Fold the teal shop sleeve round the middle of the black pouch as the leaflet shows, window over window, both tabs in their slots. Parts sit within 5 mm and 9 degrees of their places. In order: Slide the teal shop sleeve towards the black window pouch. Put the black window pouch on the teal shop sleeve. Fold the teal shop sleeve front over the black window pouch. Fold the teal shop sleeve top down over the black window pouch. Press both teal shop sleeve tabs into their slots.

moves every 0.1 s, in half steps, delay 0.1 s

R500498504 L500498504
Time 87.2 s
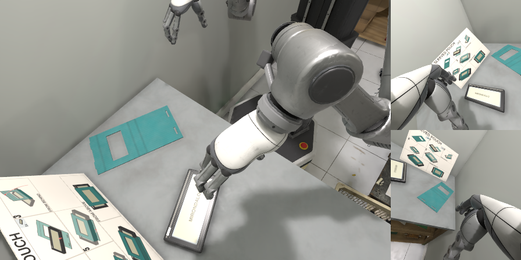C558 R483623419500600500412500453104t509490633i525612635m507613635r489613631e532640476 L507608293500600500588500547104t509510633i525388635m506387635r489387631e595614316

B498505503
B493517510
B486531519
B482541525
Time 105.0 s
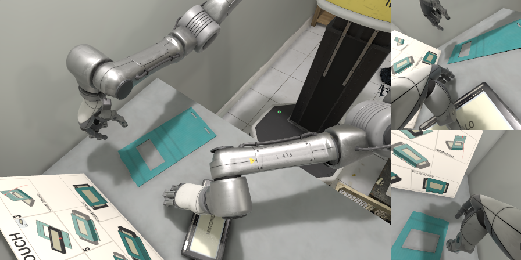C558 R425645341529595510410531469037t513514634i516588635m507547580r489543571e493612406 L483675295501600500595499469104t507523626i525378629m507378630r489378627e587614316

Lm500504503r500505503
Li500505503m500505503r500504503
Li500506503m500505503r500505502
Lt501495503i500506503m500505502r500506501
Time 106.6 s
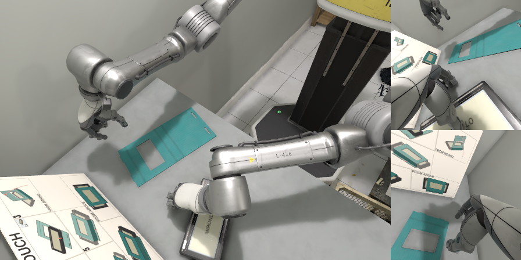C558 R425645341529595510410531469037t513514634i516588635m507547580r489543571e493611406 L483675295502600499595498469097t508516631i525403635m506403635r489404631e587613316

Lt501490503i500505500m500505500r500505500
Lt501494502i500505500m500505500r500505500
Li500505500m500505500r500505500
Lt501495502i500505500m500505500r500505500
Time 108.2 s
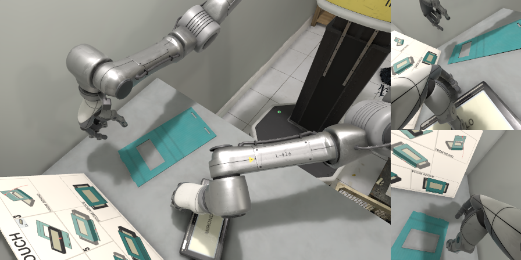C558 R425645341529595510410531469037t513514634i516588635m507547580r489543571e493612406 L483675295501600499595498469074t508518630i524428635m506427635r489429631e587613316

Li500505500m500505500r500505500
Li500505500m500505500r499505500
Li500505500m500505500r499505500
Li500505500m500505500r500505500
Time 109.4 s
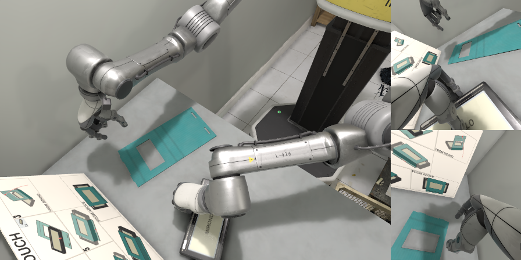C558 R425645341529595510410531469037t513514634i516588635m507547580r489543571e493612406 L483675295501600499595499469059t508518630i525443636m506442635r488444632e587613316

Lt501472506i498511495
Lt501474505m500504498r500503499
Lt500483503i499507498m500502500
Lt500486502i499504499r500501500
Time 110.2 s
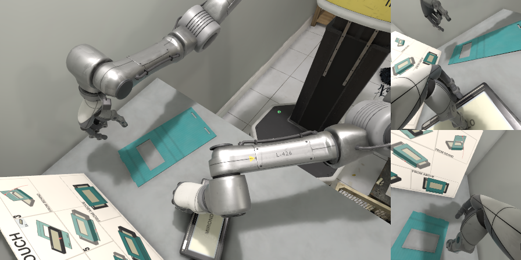C558 R425645341529595510410531469037t513514634i516588635m507547580r489543571e493611406 L483673295502600499595498469036t510500636i523449634m506446634r488448631e587613315

L515464494t497516495i504449503m501451502r500449502
L527472489t496530490i504433497m500436495r500434494
L534486482500498502500t497525491i500443490
L538496477i498470490
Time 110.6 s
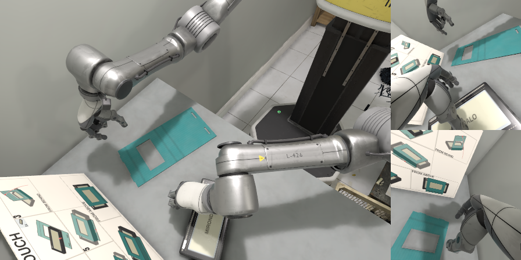C558 R425645341529595510410531469037t513514634i516588635m507547580r489543571e493612406 L485668293500600500595500469090t509510632i527405637m507402636r488402634e591615312

L537498473i498488494m500489495r500489495
L537498475
L532498480m500496498
R504496502 L521498489
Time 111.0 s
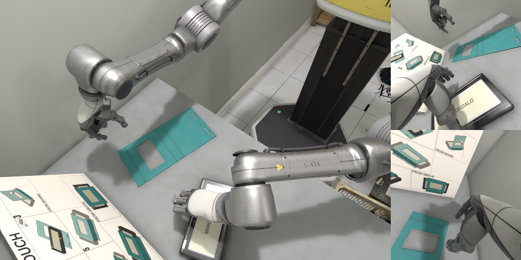C558 R425645341529595510410531469037t513514634i516588635m507547580r489543571e493612406 L493668288500600500595500470104t507523627i525375627m507375627r488374624e598618308

L510498497
hold
hold
hold
L500514502
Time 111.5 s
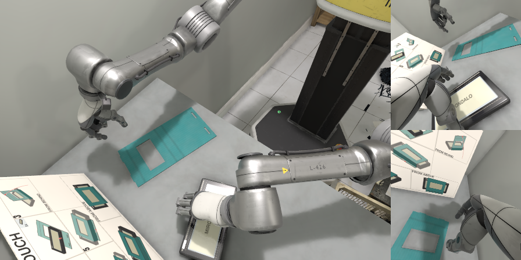C558 R425645341529595510410531469037t513514634i516588635m507547580r489543571e493612406 L494668287500600500595500470104t507523626i525375626m507374627r488374624e600619307

L498528504
L498536504
L502532502
L504520500
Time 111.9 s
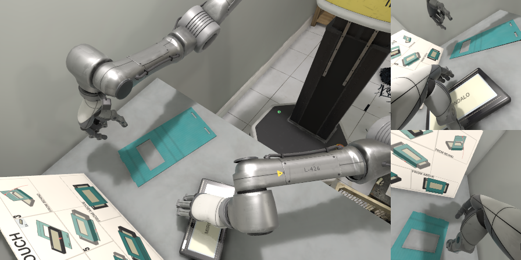C558 R425645341529595510410531469037t513514634i516588635m507547580r489543571e493612406 L494674287500600500595500470104t507523626i525375626m507374627r488374624e599619309

L504506502
hold
Lt500499500i500500501m500501501r500502501
Lt501495502i500504503m500505504r500505504
hold
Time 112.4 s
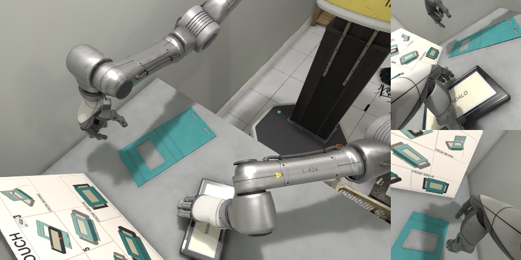C558 R425645341529595510410531469037t513514634i516588635m507547580r489543571e493612406 L494676287500600500595500470104t507523627i525374627m507374627r488374624e598620310

Li500506504m500505503r500505503
Lt500498501i500505503m500506503r500507503
Li500505503m500505503r500507503
Li500506503m500505503r500505503
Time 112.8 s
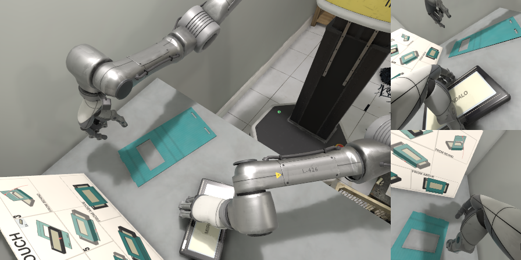C558 R425645341529595510410531469037t513514634i516588635m507547580r489543571e493612406 L494676287500600500595500470104t508518628i525379630m506380631r488380628e598620310

Lt500497502i500505503m500505503r500504502
Lt500495503i500505503m500505502r500504501
Lt501495503i500505502m500506501r500505500
Lt501494503i500505501m500505500r500505500
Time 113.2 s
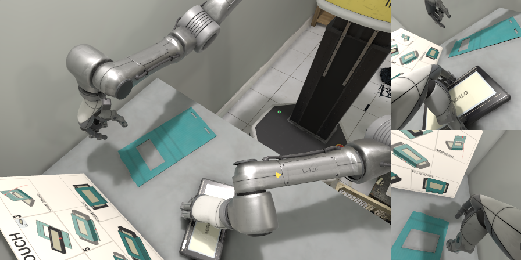C558 R425645341529595510410531469037t513514634i516588635m507547580r489543571e493612406 L494676287500600500595500470104t508515630i525386634m506387636r488388631e598620310

Lt500499500i500499500m500504500r500505500
Lt500493502i500502501m500499500r500501500
Lt500485503i500506502m500501500r500502501
Lt500477504i499512503m500504500r500503501
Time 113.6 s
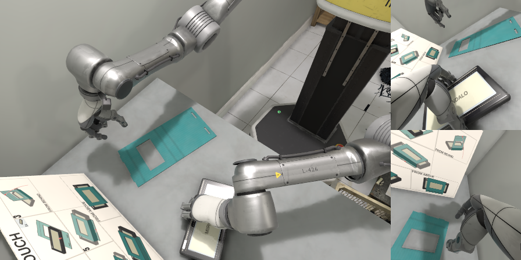C558 R425645341529595510410531469037t513514634i516588635m507547580r489543571e493612406 L494676287500600500595500470104t508514631i525388635m506391636r488392631e598620310

Lt500477504i499513503m500506500
Lt500477504i499516502m500509500
Lt500478504m500509500r500504501
Lt499478504r500504501
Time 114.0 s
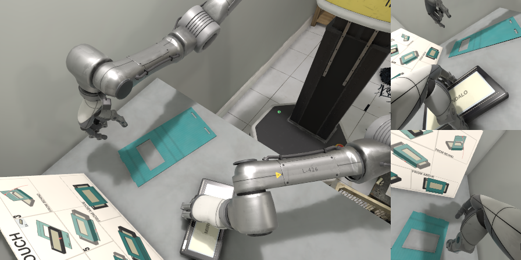C558 R425645341529595510410531469037t513514634i516588635m507547580r489543571e493612406 L494676287500600500595500470102t509509633i525391636m506392635r488392631e598620309

Lt499479504i499510502
Lt499479504m500505501
L502496502t498480503
L502478502t498481503
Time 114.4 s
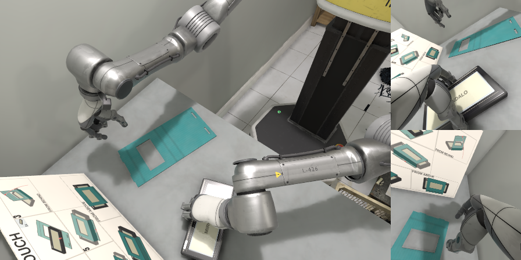C558 R425645341529595510410531469037t513514634i516588635m507547580r489543571e493612406 L494675287500600500595500470096t509507634i525395636m506395635r488395632e598619309

L502458504500498502500t498482502i500510501m500505500
L498440520500492502500t497483502m500506500
L493436543500484500500t497483502
L483454575500474500500t497483502e503508506
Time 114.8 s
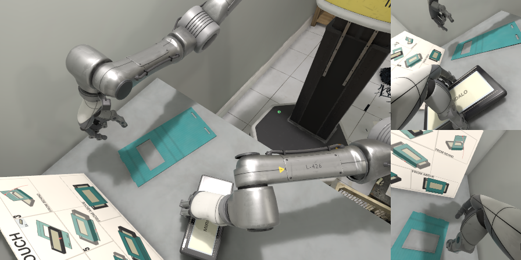C558 R425645341529595510410531469037t513514634i516588635m507547580r489543571e493612406 L493669289500600500596500472094t509505634i525395636m507395636r488395632e600620308

L476482602500466500500t496483502e501508508
L473498612502462500500t496482502i499511501m500507500e489520529
L473498614502462500500t496482502e477522545
L473496614500462500500t496482502r501502500e468518552
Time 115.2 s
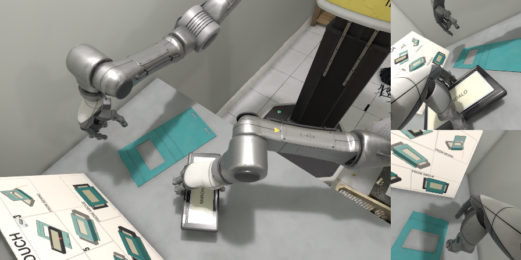C558 R425645341529595510410531469037t513514634i516588635m507547580r489543571e493612406 L488663307500600500600500495093t509505634i525396636m507395635r489395632e600623311

L473496614500462500500t496482501e461518565
L474498616500460502500t495482501e455520580
L473498614500460500500t495482501r500502500e452506574
L473496614500462500500t495483502e444482557
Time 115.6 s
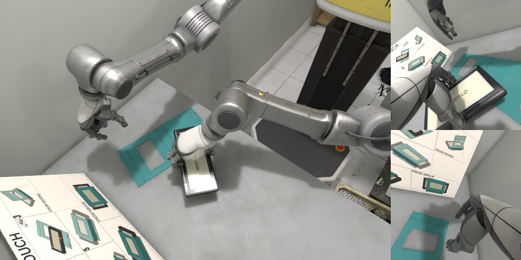C558 R425645341529595510410531469037t513514634i516588635m507547580r489543571e493612406 L482663331500600500597500523092t510505634i525396636m507396635r489396632e594628324

L473496610500462500500t495483502i500510501e439464544
L476502604500464500500t495482502r500502500e438454540
L481504581500472500500t495482502m499505501e448460538
L493502543500486500500t494482502i499509501e471478524
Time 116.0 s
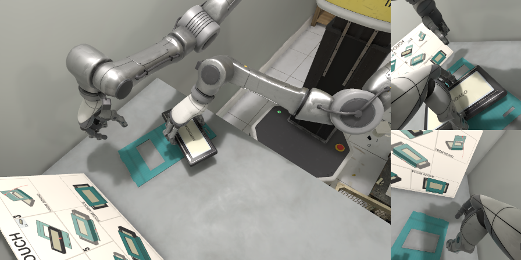C558 R425645341529595510410531469037t513514634i516588635m507547580r489543571e493612406 L476663354500600500587500549092t509505634i526397636m507396635r489396632e582623335

L500498514500496500500t494482501r500502500
Lt494482501
Lt494483501
L504498500t494483502m500506500
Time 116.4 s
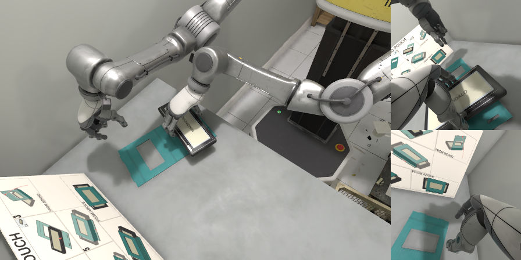C558 R425645341529595510410531469037t513514634i516588635m507547580r489543571e493612406 L475664359500600500584500555092t509505634i525397636m506396636r489396632e578620338

Lt493483502r500503500
L502506504t494469501i499517501m500509500r500504500e496494500
L499522508t496455499i499524501m500513500r500506500e492488499
L497536510t495454499i499525501r500507500e488484499
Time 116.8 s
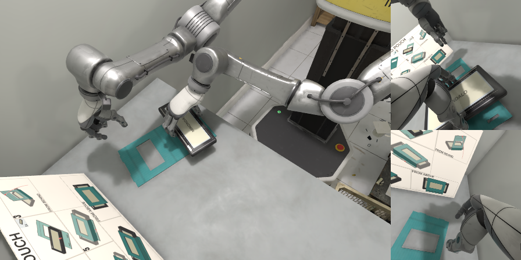C558 R425645341529595510410531469037t513514634i516588635m507547580r489543571e493612406 L475664359500600500584500554092t509505634i525397636m507397636r489397632e578620338

L497540512t496454497i499527500m500515499r500508500e488484501
L497534510t495455496r500508500e488486503
L501528506t495456496r500508500e492490501
L502516502t496478501i499513501m500507500r500504500e496494500
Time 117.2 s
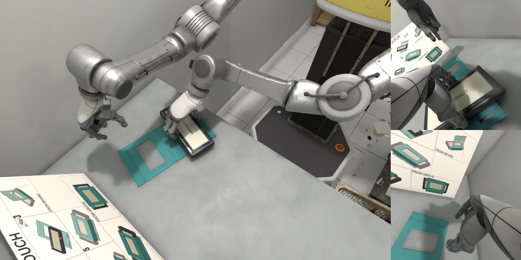C558 R425645341529595510410531469037t513514634i516588635m507547580r489543571e493611406 L474672361501600500584500554087t510501635i526399636m507398636r489398631e576617338

L504506500t500501500i500499500m500499500r500499500e498496500
hold
Lt500500501i500498500m500498500r500498500
Lt500499501
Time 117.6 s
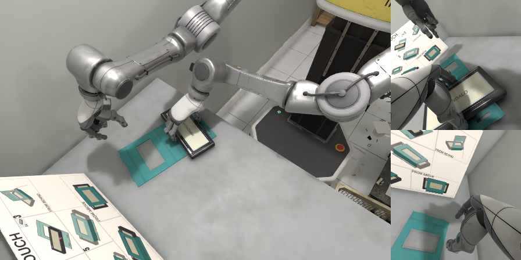C558 R425645341529595510410531469037t513514634i516588635m507547580r489543571e493612406 L474675362500600500584500554091t510505634i526397636m507397636r489397631e576616337

Lt500499500i500499500m500499500r500498500
Lt500501499i500498500m500495500r500495500
Lt499509496i499489497m499487498r499486498
Lt498514492i499483494m499483495r499485496
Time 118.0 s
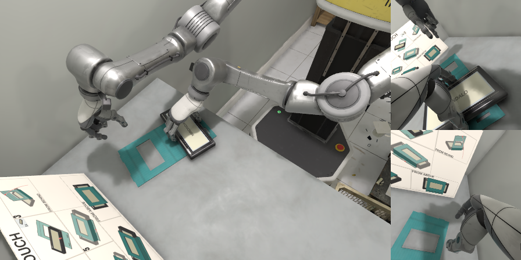C558 R425645341529595510410531469037t513514634i516588635m507547580r489543571e493612406 L474675362500600500584500554096t509507634i526395636m507394636r489394631e576616337

Lt498515492i499483493m499486494r500487494
Lt499507496i500492495m500493495r500493496
Lt500501500i500498498m500498498
hold
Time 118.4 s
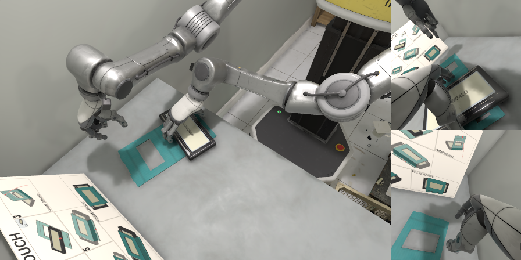C558 R425645341529595510410531469037t513514634i516588635m507547580r489543571e493612406 L474675362500600500584500554104t508520627i525377629m506377630r489378626e576616337

hold
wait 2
L502472500e488474485
L503448496500504500500e483446460
L510442469500520496500e493432426
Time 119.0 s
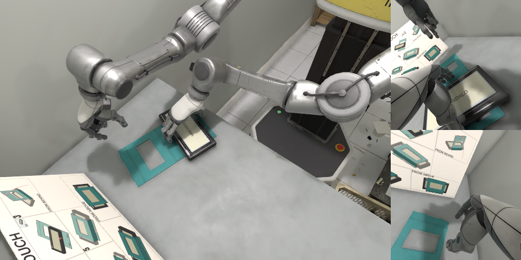C558 R425645341529595510410531469037t513514634i516588635m507547580r489543571e493612406 L473673362500600500584500554104t508520627i525377629m507377629r489377626e575615336

R504500500498498500500 L521452439501542492500e514438402
R509512493490494503500 L528466412503560490500e535446391
R514524486478490505500 L530480400505570487500e540446400
R520538480467486508500 L532488397505572487500
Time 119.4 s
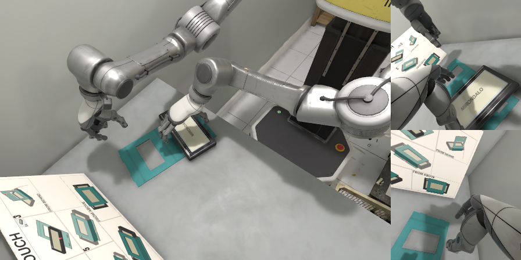C558 R425646340528596508410529466037t513514634i516588635m507547580r489543571e493613407 L477664351504600499595496531104t508520627i525377629m507377629r489377626e578603318

R521550477459484509500 L531488402505568487500e531450436
R525556475455482509500 L524488419503558492500
R523554475457482511500 L519490441503542494500
R520544481465486510500 L512492466502522496500
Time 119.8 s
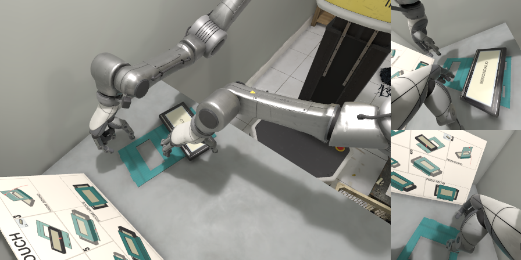C558 R429656334523596486414513451037t513514634i516588635m507547580r489543571e499627415 L483663332512599497598488484104t508520627i525377629m506377629r489377626e585593303

R516532486472490505500
R511516493482494502500
R506504497 L502498500500500500500
hold
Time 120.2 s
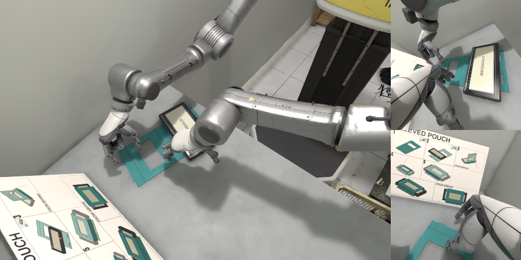C558 R431663331520593469418499443037t513514634i516588635m507547580r489543571e505634420 L484662327514599496596486474104t508520627i525377629m506377629r489377626e585590302

hold
L504498502
Lt502487505i500495498m500498500
Lt506455510i502485492m500490499r499494498
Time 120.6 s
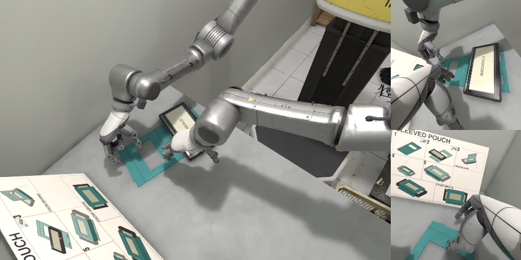C558 R431664330520593468418498443037t513514634i516588635m507547580r489543571e505635421 L484662327514599496595486474104t508520628i525377629m506377629r489377626e585590302

Lt513419502i503475483m499471491r497486494
Lt519399478i503479484m498464484r494475486
Lt516419467i502487489m498473485r494477485
Lt510456473i501493492r496485489
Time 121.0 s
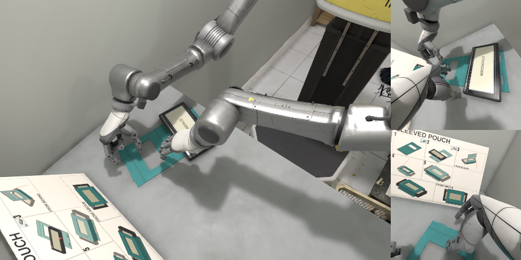C558 R431664330520593468418498443037t513514634i516588635m507547580r489543571e505635421 L484662327514599496596486474064t523428626i528352612m505343618r484356616e585590302

Li501495494m500495495r498494495
Lt501495494i501501500m500507506r499498498
Lt500501499i502511510m500556525r501527518
Lt499509498i502526521m501608502r505585516
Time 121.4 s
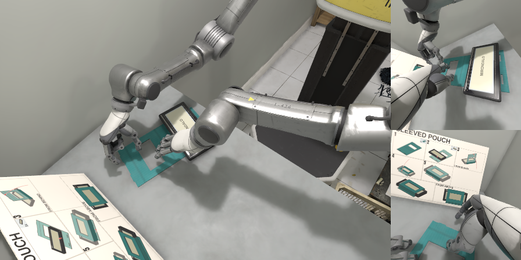C558 R431663330520593468418498443037t513514634i516588635m507547580r489543571e505635421 L484662327514599496596486474038t529399605i529349608m505341617r481347609e585590302

Lt498512498i502529520m501605456r508610474
Lt498511498m500562437r506579436
Lt499507498i500511506m500516458
Lt499505500
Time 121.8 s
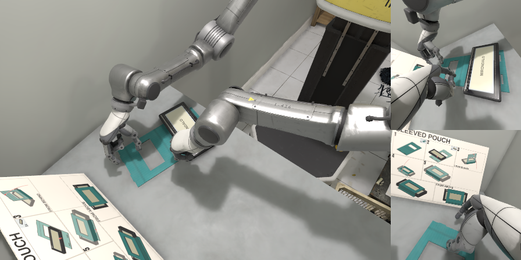C558 R431663330520593468418498443037t513514634i516588635m507547580r489543571e505635421 L484662327514599496596486474000t528411602i532379630m505457580r489461577e585590302

Lt500502497r500499494
R502500500 L504500500t500502501i500501500m501500497
R504512500 L506512499
R506524499500502502500 L508526497500502502500
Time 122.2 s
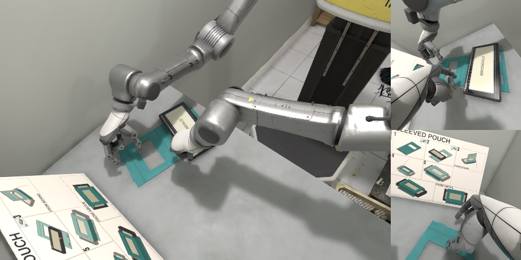C558 R431664330520593468418498443037t513514634i516588635m507547580r489543571e505635421 L484663327514599496596486474000t528413600i531381631m506458575r489459564e585590302

R506532501 L508538497t500501501m500500497
R506534501 L506546499
R506532501 L504542502
R504528500 L502532502
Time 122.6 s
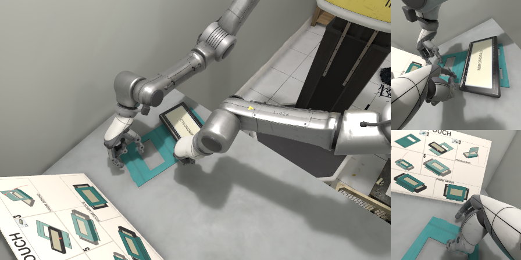C558 R432671330520593468418498443037t513514634i516588635m507547580r489543571e507636421 L484671327513599496595486473000t527414602i531381631m505457574r489459564e586595303

R504516500 L504522502m500500497
R504504500500502500500 L506516499
L506510499
L506506499m501500497
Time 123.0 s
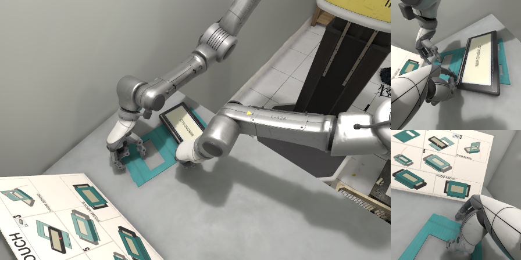C558 R432674330520593468417498444037t513514634i516588635m507547580r489543571e508637420 L485676327513599497595487473000t527414602i531381631m505457572r489459564e586598305

hold
hold
L504504502i499501501
Li499501501
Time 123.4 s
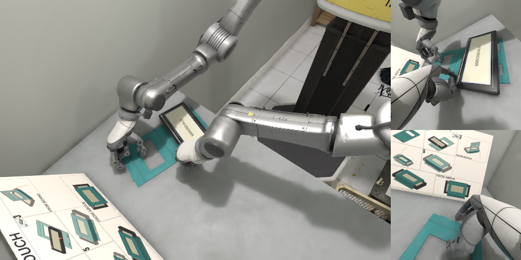C558 R432674330520593468417498444037t513514634i516588635m507547580r489543571e508637420 L485676327512599497595488473000t527414602i532381631m506457571r489459564e586599305

hold
hold
R500498502
hold
hold
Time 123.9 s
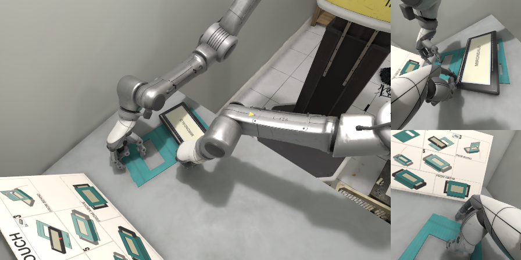C558 R432674330519593468417498444037t513514634i516588635m507547580r489543571e508637420 L485676327511599497596488473000t527414602i531381631m506457571r489459564e586599305

hold
R500506500 Li500500499
R500514498
R502516498502498500500 Li500501500
R502510500
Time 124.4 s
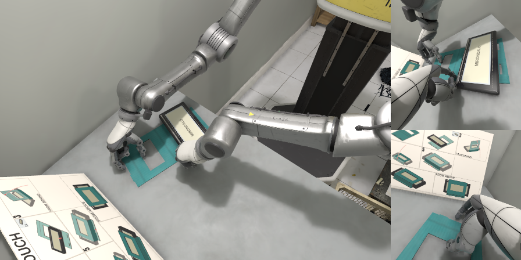C558 R432676330520593468417498444037t513514634i516588635m507547580r489543571e508637420 L485676327511599497596488473000t527414602i531380630m506457571r489459564e586599305

R502506502 Li499502501
hold
hold
Rt501503500i500496500 Li500503501
Rt501504500i500495500
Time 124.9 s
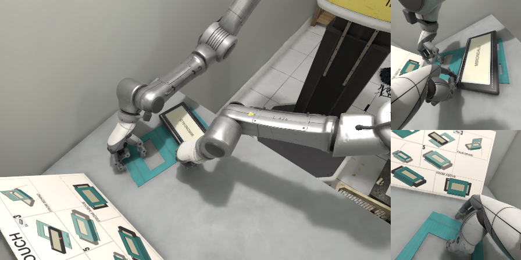C558 R432677330520593469418499443037t513514634i516588635m507547580r489543571e507636419 L485676327512599497596488473000t527414602i531380630m506457571r489459564e586599305

R502506502498500502500i500495500
Ri500495500 Li500504502
Ri500495500
Ri500495500
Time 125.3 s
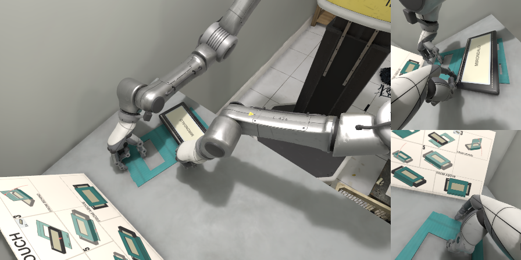C558 R432677330520593469418499443034t513514634i516582635m507547580r489543571e507636420 L485676327512599497596488473000t527414602i531380630m506457571r489459564e586599305

Ri500495500
Rt501504500i500496500
Rt501505500i499500500 Li500504502
Ri500501500
hold
Rt501506501 Li500504501
hold
Rt501506500
Rt501506500
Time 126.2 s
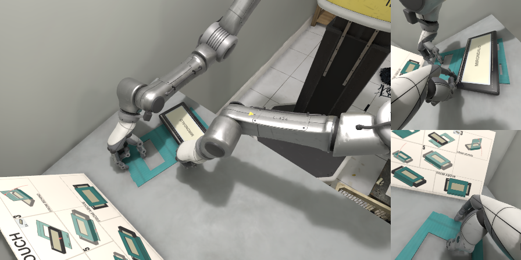C558 R432676330520593469418499443032t513515635i517579636m507547580r489543571e507636420 L485676327511599497596488473000t527414602i531381631m506457571r489459564e586599305

Rt501507500
Rt501507500
Li500505501
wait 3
Li499506502
hold
hold
Rt501506499i500495499 Li500507503
Rt501515498i501487498m500500497r500501498
Rt502524496i502479495r500500497
R502506500t502527494i503475493m500500496r500500497 Li499505502
Rt502525494m500500497r500500497
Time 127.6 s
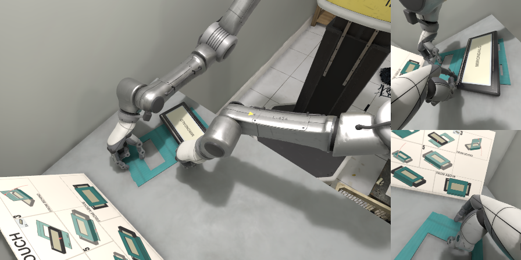C558 R431677330520593469418499443025t514520634i517576635m507547578r489544570e507636420 L485676327511599497596488473000t527414602i531382631m506457571r489459564e586599305

Rt502525494m500500497r500500497
Rt502525494m500500497r500500497
Rt502525494m500500497r500500497
Rt502525494m500500497r500501497
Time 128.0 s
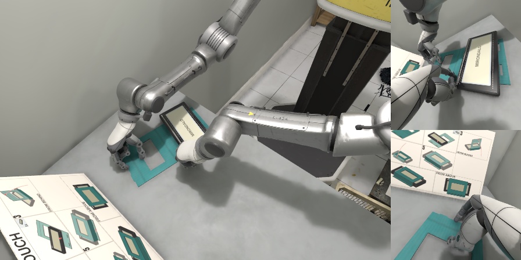C558 R431677330520593469418499443025t514521634i517576635m507547574r489543566e507636420 L485676327511599497596488473000t527414602i531382631m506457571r489459564e586599305

R504500502498500502500t502524494m500500497r500501497 Li500504501
R504490502495500509500t502524494m500500497
R504480503492500515500t502524494m500501497r500501498
R509472505486500520500t502524494 Li499503501
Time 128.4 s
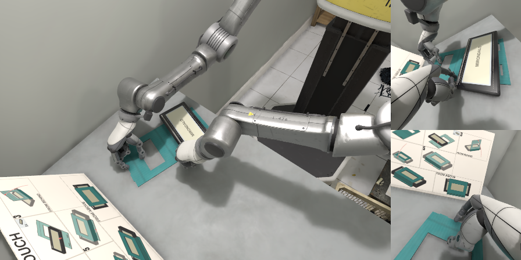C558 R432676330519593468418498443025t514521634i517576636m507547571r489544562e508637421 L485676327511599497596488473000t527414602i531382631m506457571r489459564e586599305

R513466507483500524500t502525494r500501499
R515462508479498529500t502525494m500501499r500502499
R519462510478498533500t502522495i503479494
R522464514478500533500t502525494i503476492 Li499503501
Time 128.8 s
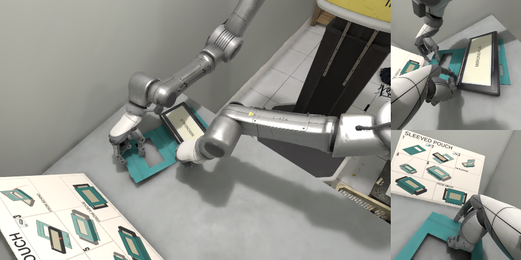C558 R433670331502591458420476445025t514521634i516576636m507548568r489546561e514644427 L485676327511599497596489473000t527414602i531382631m506457571r489459564e586599305

R524466513478500533500t502524494
R526468515478498531500t502524494
R528470515478498531500t502524494
R530474517478500531500t502524494 Li499502501
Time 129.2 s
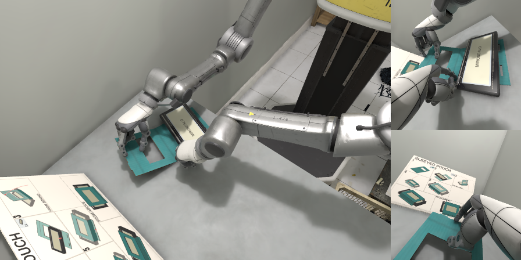C558 R436662334482581444429450451026t514521634i516576635m507549568r489547560e525651434 L485676327511599497596489473000t527414602i531382631m506457571r489459564e587599305

R530476517478500531500t502524494
R530480517479500529500t502524494
R528484515481500526500t502524494
R524488511484500520500t502524494
